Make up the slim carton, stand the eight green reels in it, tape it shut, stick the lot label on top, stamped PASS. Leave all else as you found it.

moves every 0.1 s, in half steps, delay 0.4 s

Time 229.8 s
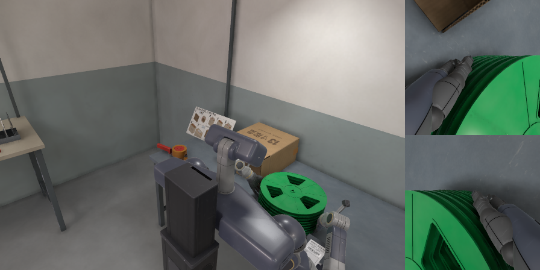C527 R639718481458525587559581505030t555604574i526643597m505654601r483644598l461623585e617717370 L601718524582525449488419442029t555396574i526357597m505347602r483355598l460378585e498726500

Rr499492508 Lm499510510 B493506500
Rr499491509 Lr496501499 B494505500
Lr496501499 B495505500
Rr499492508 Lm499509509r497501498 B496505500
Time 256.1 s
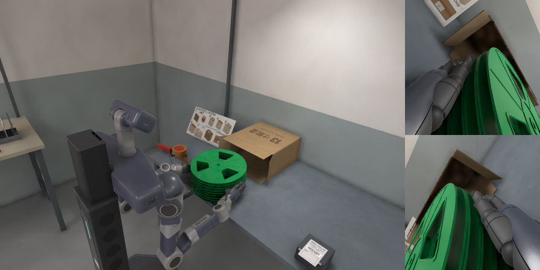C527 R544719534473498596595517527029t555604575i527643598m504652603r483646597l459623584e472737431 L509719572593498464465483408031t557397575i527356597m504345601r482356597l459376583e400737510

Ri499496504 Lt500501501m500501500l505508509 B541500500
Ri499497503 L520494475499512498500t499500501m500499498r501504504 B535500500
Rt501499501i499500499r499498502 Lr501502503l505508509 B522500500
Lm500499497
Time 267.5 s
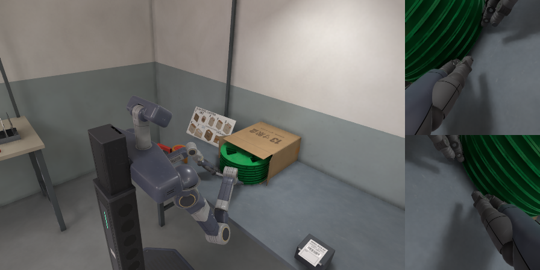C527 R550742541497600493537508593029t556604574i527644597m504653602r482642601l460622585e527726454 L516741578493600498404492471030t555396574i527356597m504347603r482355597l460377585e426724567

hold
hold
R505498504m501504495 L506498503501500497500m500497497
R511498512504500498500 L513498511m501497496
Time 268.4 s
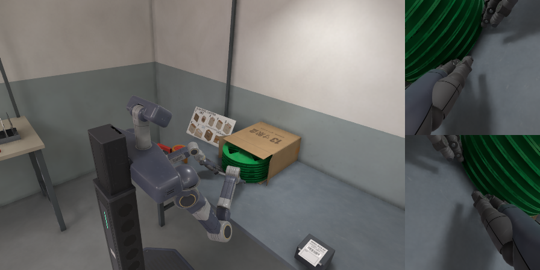C527 R553742544498600495537506593030t556604574i527644597m504653602r483642601l460622585e528725456 L519742581495600498404495471029t555396574i527356597m504348603r482355597l460377585e427723568

R538502541507502496500m501504496 L543502536503498494500m500496496
R540500540507502496500 L543502536502498495500m500495495
R538500541505502497500m501504495 L543502536502498495500m500495494
R538500541505502497500m501505494 L543502536503498494500m500496495
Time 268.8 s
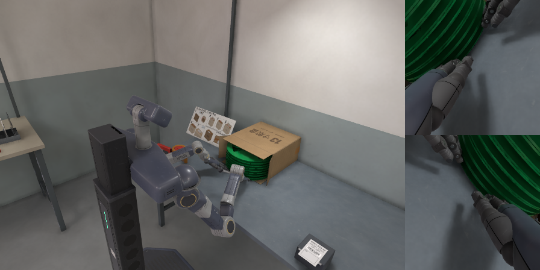C527 R561743551498600498538503592029t556604574i527644597m504653602r483642602l460622585e532722460 L527743588498600499405497470029t555396574i527356597m505348603r482355597l460377585e432720571

R537502539507502496500 L543502536503498494500m500498497
R537502539507502496500 L543502536503496494500
R538500541507504496500m501505493 L542502534m501497496
R536498537m501505494 L538500532503498496500m501495494
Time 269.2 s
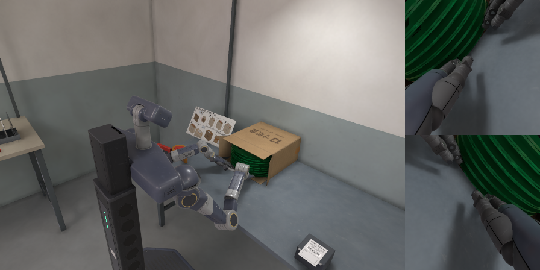C527 R571744562500600501540499591030t556604574i527644597m504653602r483642601l460622585e537716468 L538744597501600500405501468030t555396574i527356597m504346602r482355597l460377585e440713575

R531498531505502497500m500504495e512470525 L533500527502498495500
R523498526505502497500m500504494 L528500521m501495494
R521498521m500505493 L522498520503498496500
R517498518504500498500 L520496516
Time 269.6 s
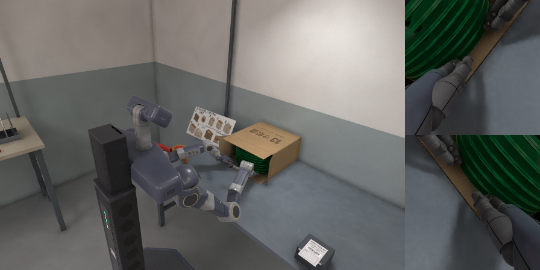C527 R579745569502600504542496591030t556604574i527644597m505654602r483642601l460622585e539712473 L547745604504600502406504466030t555396574i527356597m504347602r482355597l460377585e445709576

R516496516505502497500m501504495 L518496513
R508496510 L511496508503498496500m500497495
R498492501m501503496 L500496500
R483490486m501504494 L484492484
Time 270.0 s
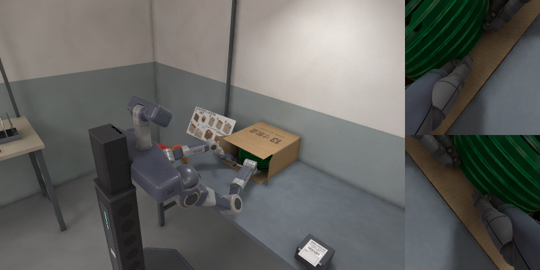C527 R585745576502600506544494590030t556604574i527644597m504654601r483642601l460622585e541706479 L553745610506600502407507464030t555396574i527356597m505345601r482355597l460377585e452705577

R470488471 L468490472m500496494
R458488457m501503496 L455488461500502500500m500496494e455532502
R449490448500498500500m500498503 L446490452m500498498e449536498
R440488441498496501500m499496505 L436488446499504503500m500499499e445540491
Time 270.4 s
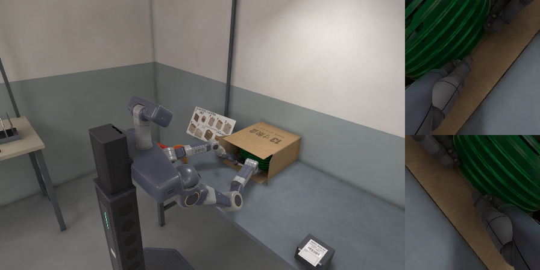C527 R587745578503600507544493589030t556604574i527644597m504654602r483642601l460622585e541704481 L556745612507600503407508463030t555396574i527356597m505347602r482355597l460377585e454703576

R436486433496496502500m499496505 L429484441e444540485
R434484429498496501500 L425482439499504503500
R436482430500496500500 L424480441498504501500
R449476432505498497500 L428476453502502495500
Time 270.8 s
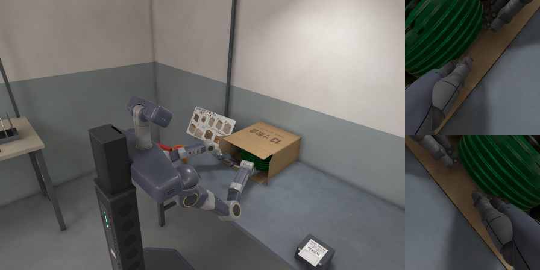C527 R577742569504600508543491590031t556604574i527644597m505656598r483642601l460622585e537715469 L546742603508600503407509464031t555396574i527356597m505344599r482355597l460377585e441713576

R466472434511500494500e458534448 L433472469505498488500
R482468439518504492500e450534447 L438466486507496480500
R494466444522508490500 L444464499509494475500
R498474460518506492500 L459472504507494480500
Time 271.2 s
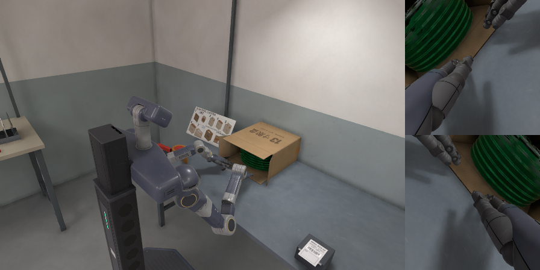C527 R564738554504599510541489591030t556604574i527644597m504653602r483642601l460622585e529725457 L530738590509600503406510467031t555396574i527356597m505344600r482355597l460377585e428722569

R502484474512504493500r500499500 L475482505505496488500
R502492487r499503496 L489492501
hold
L499500498500500500500
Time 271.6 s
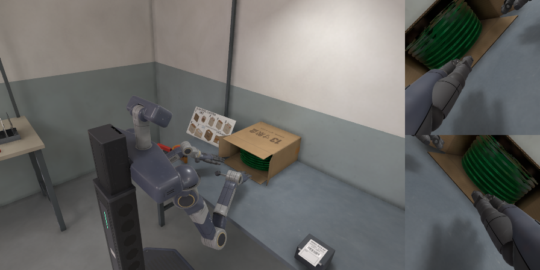C527 R560731542512596524543473586030t556604574i527644597m504653602r483642601l460622585e517732447 L518730588525596510411527464031t555396574i527356597m505344600r482355597l460377585e417730557

Rr500504495
hold
Rr500503496
R497494499r500499500e500494500 L498494501e498492505
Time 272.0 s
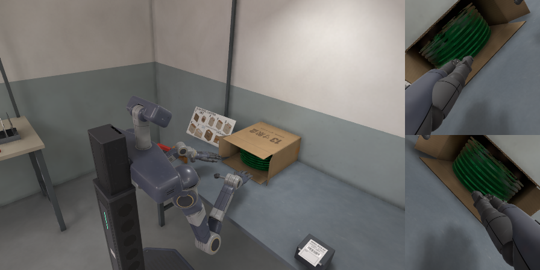C527 R561729540515595527544469584030t556604574i527644597m504653602r483641602l460622585e514733446 L516729589528595512412530464031t555396574i527356597m505344600r482355597l460377585e416731555

R497482499r500503496e500484500 L498482501e498480505
R499470498e500470500 L499470498e499470503
R499460498e502462499 L498460496e501462502
R499452498e505456502 L499452498e503456505
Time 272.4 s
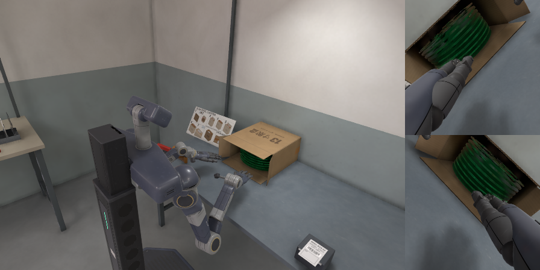C527 R561729540514595527544469585030t556604574i527644597m504653602r483641602l460622585e515732447 L516729589528595512412531464031t555396574i527356597m505344600r482355597l460377585e416730555

R499446498e508454502 L499446498e505454509
R500452500e505456502 L499452498e503456505
R500458500e502458499 L499458498e501458502
R499460498e500460500 L499460498e500458500
